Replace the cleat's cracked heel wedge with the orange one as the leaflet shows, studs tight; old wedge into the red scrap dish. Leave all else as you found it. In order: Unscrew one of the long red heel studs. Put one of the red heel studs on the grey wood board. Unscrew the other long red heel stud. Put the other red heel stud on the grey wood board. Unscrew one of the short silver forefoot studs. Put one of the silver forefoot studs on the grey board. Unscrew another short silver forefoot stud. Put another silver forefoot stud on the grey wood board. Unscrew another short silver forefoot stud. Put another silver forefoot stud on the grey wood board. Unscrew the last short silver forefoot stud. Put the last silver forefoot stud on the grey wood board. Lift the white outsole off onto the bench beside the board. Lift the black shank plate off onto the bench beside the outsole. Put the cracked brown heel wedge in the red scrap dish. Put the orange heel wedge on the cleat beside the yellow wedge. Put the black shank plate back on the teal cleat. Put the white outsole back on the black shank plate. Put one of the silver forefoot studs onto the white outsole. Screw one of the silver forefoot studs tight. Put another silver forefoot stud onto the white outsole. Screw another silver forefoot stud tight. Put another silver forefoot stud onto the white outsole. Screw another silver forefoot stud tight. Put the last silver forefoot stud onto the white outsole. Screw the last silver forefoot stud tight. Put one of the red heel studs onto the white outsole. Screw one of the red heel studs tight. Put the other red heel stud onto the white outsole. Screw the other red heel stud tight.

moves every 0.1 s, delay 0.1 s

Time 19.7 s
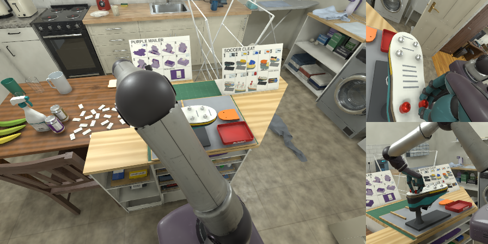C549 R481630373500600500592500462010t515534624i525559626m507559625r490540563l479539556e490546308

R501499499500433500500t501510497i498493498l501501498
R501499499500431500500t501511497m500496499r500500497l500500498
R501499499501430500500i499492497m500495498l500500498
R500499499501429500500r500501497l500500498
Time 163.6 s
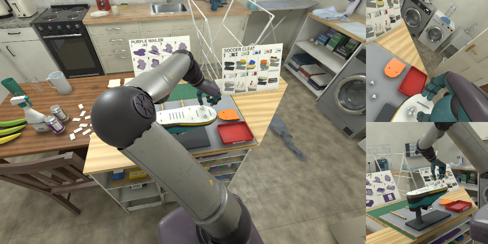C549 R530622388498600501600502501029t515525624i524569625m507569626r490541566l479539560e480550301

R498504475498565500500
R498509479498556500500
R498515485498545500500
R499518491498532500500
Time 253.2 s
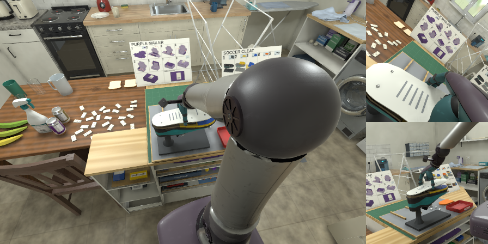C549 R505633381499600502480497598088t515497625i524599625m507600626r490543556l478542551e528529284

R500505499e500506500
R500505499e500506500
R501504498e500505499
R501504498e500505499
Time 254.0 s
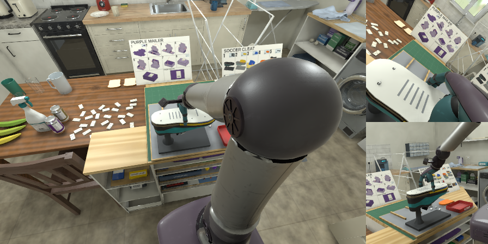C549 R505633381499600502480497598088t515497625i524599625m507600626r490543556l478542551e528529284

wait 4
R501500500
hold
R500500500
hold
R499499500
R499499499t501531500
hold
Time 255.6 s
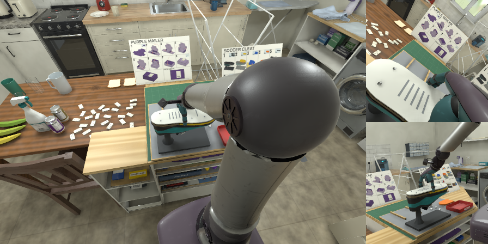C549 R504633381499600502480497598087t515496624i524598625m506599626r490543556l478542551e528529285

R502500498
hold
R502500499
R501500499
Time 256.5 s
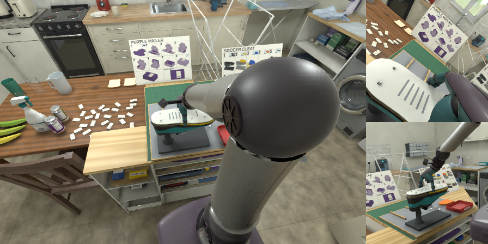C549 R504633381499600503480497598087t515496624i524598625m507599626r490543556l478542551e528529285

R501502499
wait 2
R501500499t501516501i499491501m500493500
R501499499t500501500i500500501m500500501
Rt500498500i500502500m500502500
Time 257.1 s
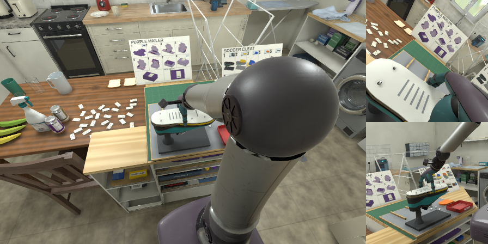C549 R504633381499600503480497598088t516496624i524598625m507599626r490543556l478542551e528529285

R500498499t500496500i500504500m500504500
R500493499t500493499i500506499m500505500r500499502l500499501
R501488499t500494499m500505500r500497503l501497503
R501484500499500499500r500498506l500499504
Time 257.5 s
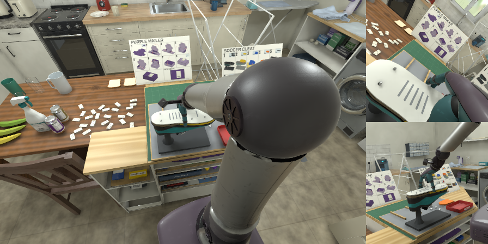C549 R504632381499600502480498598096t515490624i524605625m507604626r490542557l478541551e528529285

R501484500498500499500t500499500r500499504l500499503
R501488500498500499500r500500503l501500506
Rr500500502
Rr500500502
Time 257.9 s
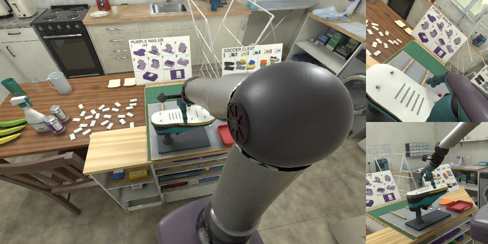C549 R504628381500600501480499598096t515487623i524605625m507607626r490540562l479539557e529529282

Rr500500502
Rr500500502
Rr500500502
Rr500500502
hold
R501500500
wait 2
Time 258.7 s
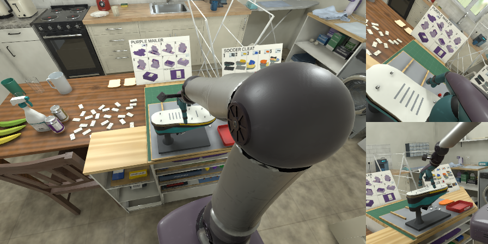C549 R504628381500600500480500598096t515488623i524605625m507607626r490540566l479539559e529529282

hold
R502506499501501500500
R502512498503502501500
R502516498
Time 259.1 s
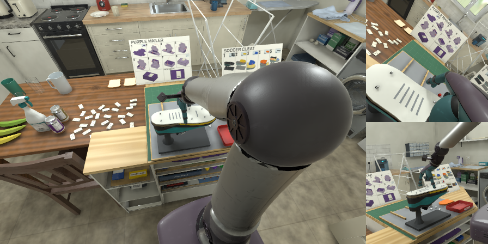C549 R505629382500600501480499598096t515488623i524605625m507607626r490540566l479539559e529529282

R502515498
R502510499
hold
hold
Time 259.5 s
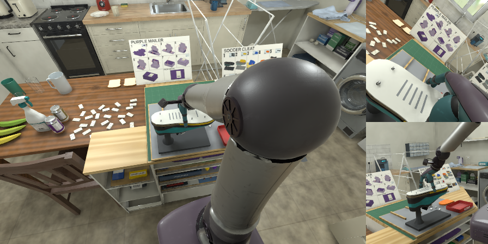C549 R505633381499600503481497598096t515488623i524605625m507607626r490540566l479539559e528529284

hold
hold
Rt500513502i500489501m500488500
hold
Rt500507501i500493500m500490499
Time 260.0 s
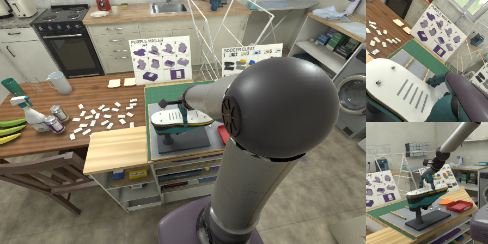C549 R505634381499600503481497598094t515492624i524600626m507602626r490540566l479539559e528529285

Rt500505502i500500501m499500500
Rt500517505i499494503m499494501r500500498l500500498
Rt500529505i499487503m499488501r500500497
Rt500530503i499483502m500485500l500500497
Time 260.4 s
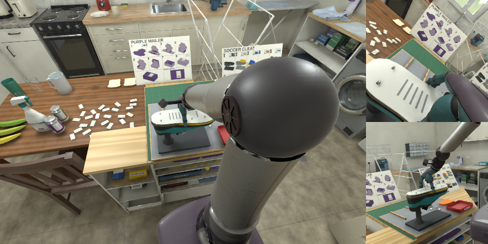C549 R505633381499600503481497598092t516494625i524601626m506602626r490540565l479540558e528529285

Rm500484500r500500497
Rr500500497l501501498
Rl501501498
Rr500500497l501501498
hold
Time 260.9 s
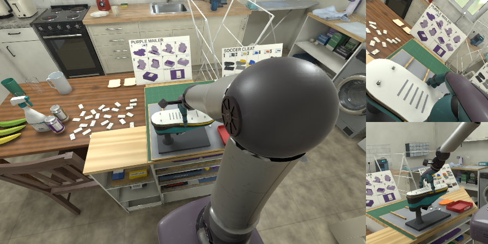C549 R505634381499600503482497598089t516496625i524599626m506601626r490540560l479541554e528529285

Rt499527502r500501497l500500498
hold
Rr500501498l500500498
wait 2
R500498500r500501499l500501499
R499497500
hold
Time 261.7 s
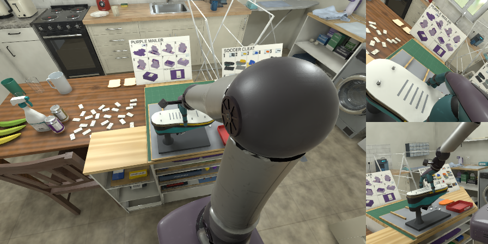C549 R505634381499600503482497598089t515496625i524599626m506601626r490541557l479541552e528529285

Rr499501499
R501498499
hold
hold
hold
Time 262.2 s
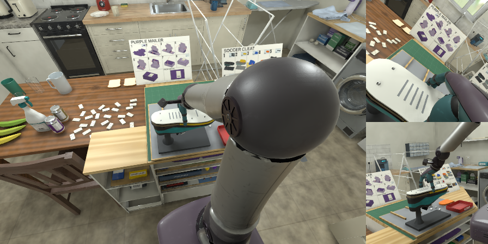C549 R505633382499600503482497598089t515496625i524599626m506601626r490542556l478542551e528529285

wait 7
R501497499
R501492499e500493500
R501486499e500486501
R501484499e500483501
R501488499t500526502r500501500
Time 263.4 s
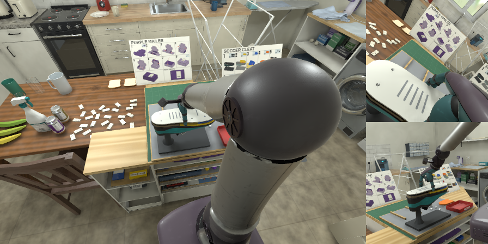C549 R505633382499600503482497598089t515496625i524599626m506601626r490542556l478542551e528528284

hold
hold
hold
hold
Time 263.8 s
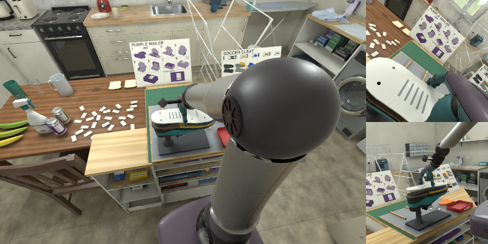C549 R505633381499600503481497598089t514496625i524599626m506601626r490543556l478542551e528529284

hold
R500492502
R498486506
R494486522t502526502i498485502
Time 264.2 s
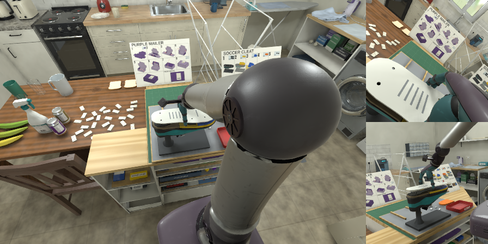C549 R505632382499600503481497598089t514496625i524599626m506601626r490543556l478542551e528529284

R488490538
R483496554
R480499564
R479501568
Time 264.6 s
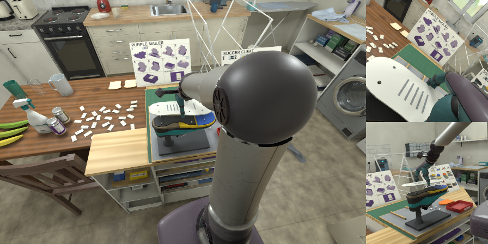C549 R501629392499600503481497598089t515495625i523599626m506601626r490543556l478542551e525530292

R478503569500501500500
R478509569
R479517566501501500500t500526502
R481530561
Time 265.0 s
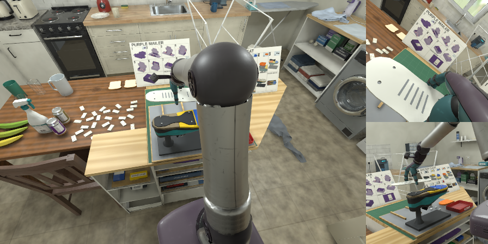C549 R493631417500600502482498598089t516496625i523599626m506600626r490543556l478542551e517539315

R484541554502500499500
R487553543
R490562532
R493568523501501499500t499525502i500485502
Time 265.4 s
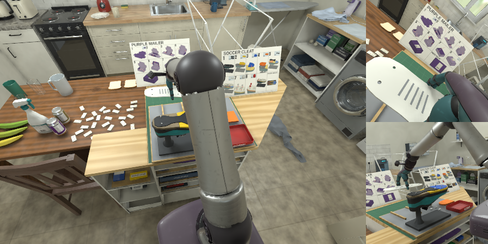C549 R488642433501600502482498598089t515496625i523599626m506600626r490543556l478542551e512549328

R496571517501501498500
R497570513
R497567511
R498558508
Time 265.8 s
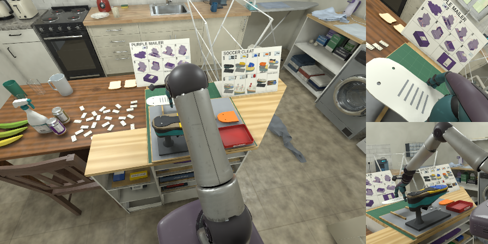C549 R486665440502600502483498598089t514495625i524598626m506600626r490543556l478542551e507563340

R499547504
R501533501501500500500
R501521500
hold
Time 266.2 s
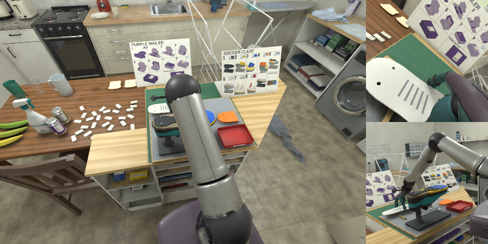C549 R485682442503600503483498598089t514495625i524598626m506600626r490543556l478542551e504574346

R501505499
hold
hold
R501499499
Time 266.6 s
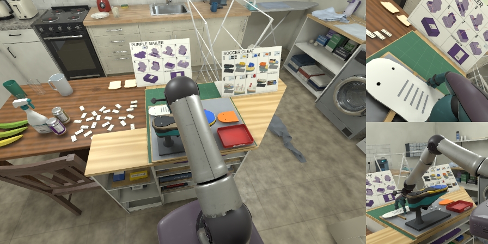C549 R485685442503600504483497598089t514495625i524598626m506600626r490543556l478542551e504576347

hold
Rt501512502i499493502m500492501
Rt501500500i500499500m500499500
Rt500498500i500502500m500502500
Rt500497499i500504499m500504500
Rt499498499m500504500
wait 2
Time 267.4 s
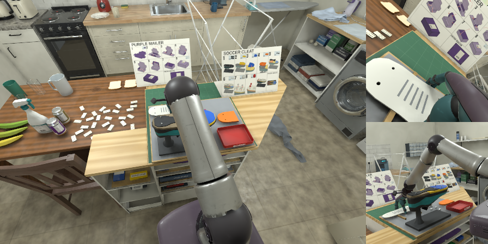C549 R485685442503600503483497598096t514491624i524603625m507604626r490543556l478542551e504576347

Rt500499500i500502500r500499502l500499501
hold
hold
Rt501499500m500501500r500500502l500500503
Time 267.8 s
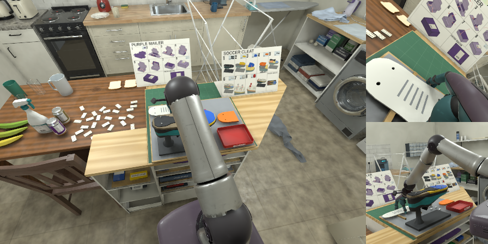C549 R485685442503600503483497598096t514490624i524605625m507605626r490542557l478541552e504576347

Rt501498499i500502499r500497504l501499503
Rr500498506
Ri500503499r500499505l501498503
Rl501499503
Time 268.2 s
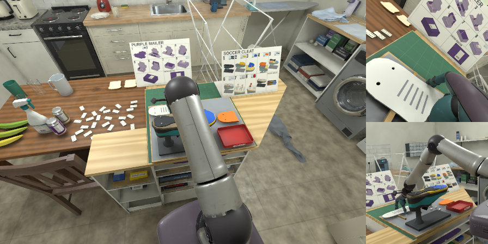C549 R485685442503600503483497598096t515488623i523602626m507606626r490540563l479540555e504576347

Rr500500502
R501495499l500500502
R501488499r500500501
R501481500498500501500
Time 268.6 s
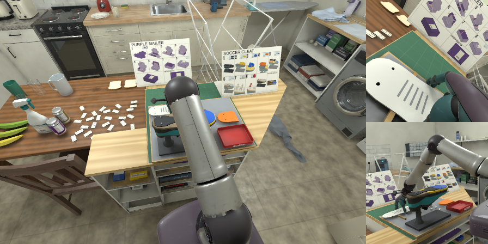C549 R485684442503600503483497598096t515488623i524605625m507606626r490540565l479539558e504576347

R501478500497500502500l500500501
R501480500497500503500
hold
hold
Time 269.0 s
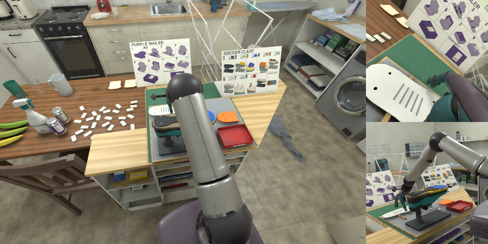C549 R485678442501600501483499598096t515488623i524605624m507606626r490540566l478539559e507572346

R501498499499500500500
hold
R501499500
hold
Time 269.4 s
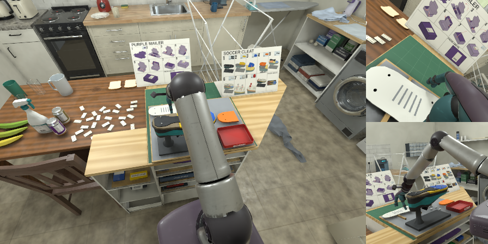C549 R485677442501600500483500599096t515488623i524605624m507606626r490540566l478539559e508572346

hold
hold
R501499499i499501500m499494500
Ri496501500m498469495
Ri493500499m499445474
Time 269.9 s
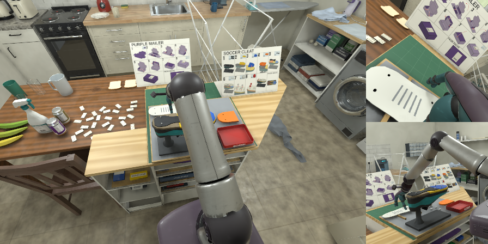C549 R485677442501600500483500598096t515488623i523605624m506605626r490540566l478539559e507572346

Ri493500499m500448455
Rm498469459
Rm500489473
hold
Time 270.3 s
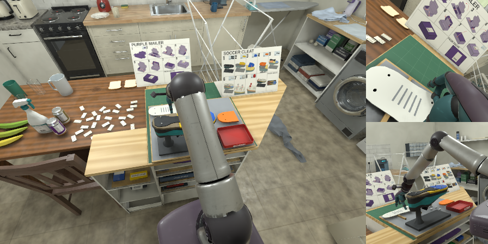C549 R485677442501600500483500598070t515488623i517600626m505546586r490540566l478539559e507572346

Rt500499500m501500495
Rt500506501i500498500
R501492498t500516501i500489500
R501482497t500516499
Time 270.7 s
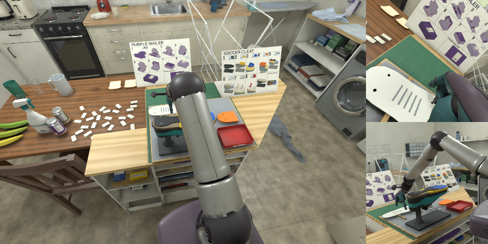C549 R485677442501600500483500599069t515489623i515600625m506544575r490540566l478539559e507572346

R502464495500499500500t500513494
R502448493t500512487i499492489
R503432490t500511485i500488482
R503421487500499500500t500505491i501490484
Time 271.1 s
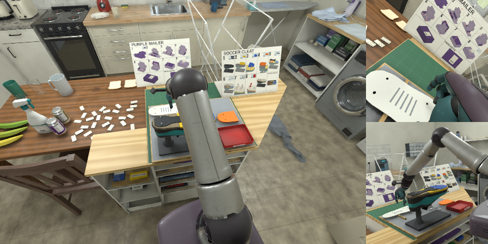C549 R486668441501600500482500598042t515509618i515588624m506544575r490540566l478539559e509566343

R505417479t500503494i500498492
R507419469500498500500t500502499i500501502
R510430453t500507498i500495501m500500498r500500499l501501499
R513444437t500501501i500497499m500500499r500500501l501500500
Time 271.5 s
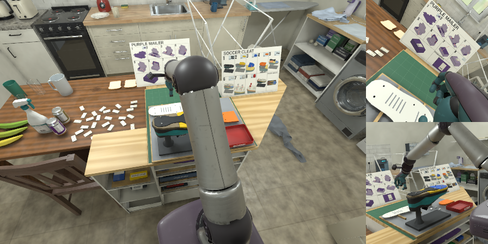C549 R487643435501600500481500598031t516516608i516579609m506544574r490540566l478539559e512552331

R515463424t500506500i501492496m500500498r500500498l500500499
R517480417t500497499i500503498m500500501r500500501l500500501
R518492413
R519498412r500500501
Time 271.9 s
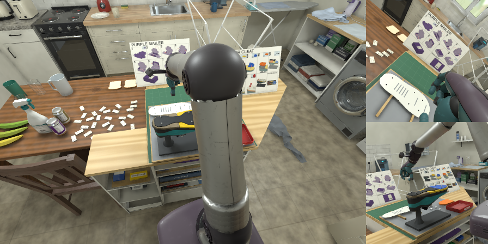C549 R491628414500600501480499598023t516520608i517573607m506544573r490540565l479539559e518537310

R517504418t500498500
R515510428
R511517450
R506522472
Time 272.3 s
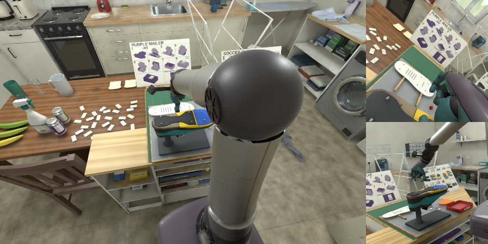C549 R497629385500600501480499598030t516516607i516578607m506544574r490540566l479539560e526529286

R503519488
hold
hold
hold
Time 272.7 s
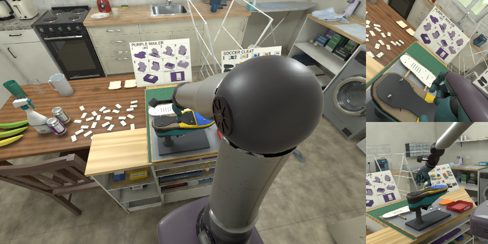C549 R497634381501600500480500598030t516516607i516578607m506544574r490540566l479539560e526529286

hold
hold
R501505499
R501510499500501501500
R502514499
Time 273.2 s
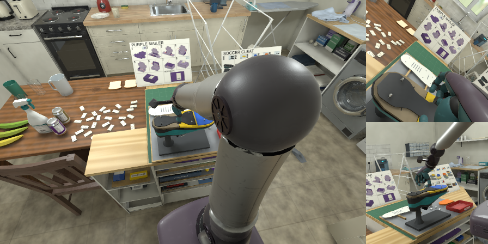C549 R497635381501600500480500598030t516516607i516578607m506544574r490540566l479539560e525529287

R502514500
R502513500
R501511500
R501507499
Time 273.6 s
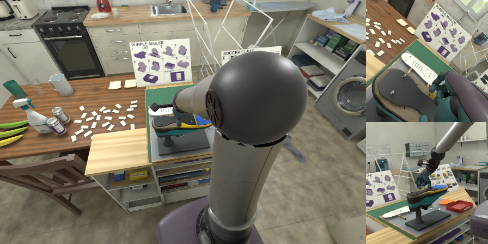C549 R498639381500600500481500598030t516516607i516578607m506544574r490540566l479539560e524530290

hold
hold
hold
hold
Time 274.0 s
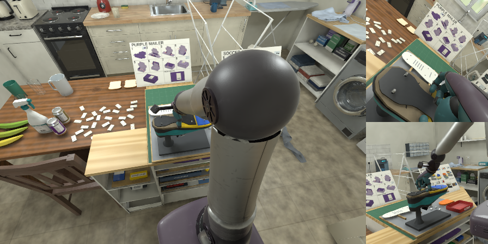C549 R498641381500600500481500598030t516516607i516578607m506544574r490540566l479539560e523530291

R501500499
hold
R501501499
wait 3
Rt501505499i501495500
hold
hold
Rt500503500i500495500
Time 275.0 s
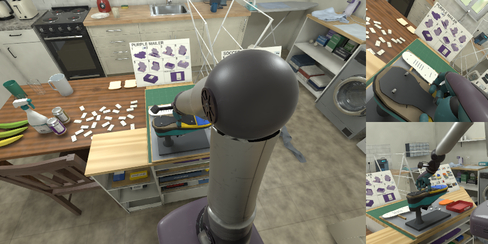C549 R498641381500600500481500598025t516519606i517575607m506544574r490540566l479539560e523530291

R501500499i500495500
Rt500502500
Rt500503499i501495498m500500499r500500499l500500499
Rt501509497i502490496m500500497r500500497l500500497
Rt501515496i503485494l501500497
Rm500500497r500500497
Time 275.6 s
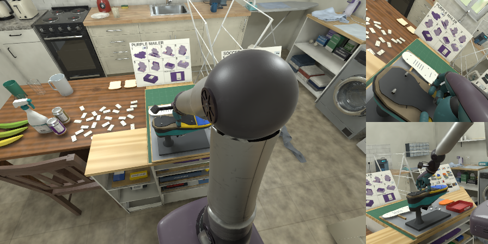C549 R498641381500600500481500598022t517521606i517572607m506544573r490540565l479539559e523530291

R501500499t500516495i502484494m500500497r500500497l501501498
Rm500500497l501500498
Rm500500497r500500497l500500498
Rm500500497r500500497l500500498
